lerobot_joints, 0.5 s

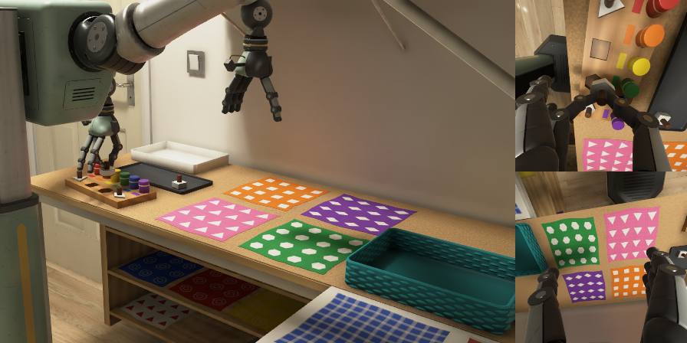R joints 162 64 -145 130 -84 28 54, 380 -363 1111, 0 0 -100, 1 100 0, 126, tips 0 -75 145, 23 74 147, 0 74 147, -23 74 147. L joints 97 36 -116 140 -72 -14 14, 316 158 890, 1 1 -100, 100 5 1, 11, tips 0 16 145, 23 -79 145, 0 -12 146, -23 -77 145. Torso joints 759. Base. Camera -724 -1275 1373, 75 60 -28, 64 -77 3
{"right_j1.pos": 161.7, "right_j2.pos": 63.9, "right_j3.pos": -145.5, "right_j4.pos": 129.7, "right_j5.pos": -83.7, "right_j6.pos": 27.9, "right_j7.pos": 53.6, "right_grip.pos": 100, "right_thumb_x.pos": 0.0, "right_thumb_y.pos": -75.3, "right_thumb_z.pos": 145.1, "right_index_x.pos": 23.0, "right_index_y.pos": 73.6, "right_index_z.pos": 146.7, "right_middle_x.pos": 0.0, "right_middle_y.pos": 73.6, "right_middle_z.pos": 146.7, "right_ring_x.pos": -23.0, "right_ring_y.pos": 73.6, "right_ring_z.pos": 146.7, "left_j1.pos": 96.6, "left_j2.pos": 35.6, "left_j3.pos": -115.9, "left_j4.pos": 139.9, "left_j5.pos": -71.8, "left_j6.pos": -13.6, "left_j7.pos": 13.9, "left_grip.pos": 9, "left_thumb_x.pos": 0.0, "left_thumb_y.pos": 16.4, "left_thumb_z.pos": 144.7, "left_index_x.pos": 23.0, "left_index_y.pos": -78.6, "left_index_z.pos": 145.1, "left_middle_x.pos": 0.0, "left_middle_y.pos": -12.2, "left_middle_z.pos": 146.5, "left_ring_x.pos": -23.0, "left_ring_y.pos": -77.5, "left_ring_z.pos": 145.0, "t1.pos": 759.2, "forward.pos": 0.0, "left.pos": 0.0, "turn_left.pos": 0.0}

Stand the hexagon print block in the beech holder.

{"right_j1.pos": 161.8, "right_j2.pos": 64.0, "right_j3.pos": -145.5, "right_j4.pos": 129.7, "right_j5.pos": -83.8, "right_j6.pos": 28.0, "right_j7.pos": 53.5, "right_grip.pos": 100, "right_thumb_x.pos": 0.0, "right_thumb_y.pos": -75.3, "right_thumb_z.pos": 145.1, "right_index_x.pos": 23.0, "right_index_y.pos": 73.6, "right_index_z.pos": 146.8, "right_middle_x.pos": 0.0, "right_middle_y.pos": 73.6, "right_middle_z.pos": 146.8, "right_ring_x.pos": -23.0, "right_ring_y.pos": 73.6, "right_ring_z.pos": 146.8, "left_j1.pos": 92.3, "left_j2.pos": 30.9, "left_j3.pos": -120.6, "left_j4.pos": 137.8, "left_j5.pos": -68.4, "left_j6.pos": -20.4, "left_j7.pos": 18.0, "left_grip.pos": 0, "left_thumb_x.pos": 0.0, "left_thumb_y.pos": 8.2, "left_thumb_z.pos": 141.9, "left_index_x.pos": 23.0, "left_index_y.pos": -78.7, "left_index_z.pos": 145.1, "left_middle_x.pos": 0.0, "left_middle_y.pos": 0.5, "left_middle_z.pos": 141.1, "left_ring_x.pos": -23.0, "left_ring_y.pos": -77.1, "left_ring_z.pos": 145.2, "t1.pos": 758.1, "forward.pos": 0.0, "left.pos": 0.0, "turn_left.pos": 0.0}
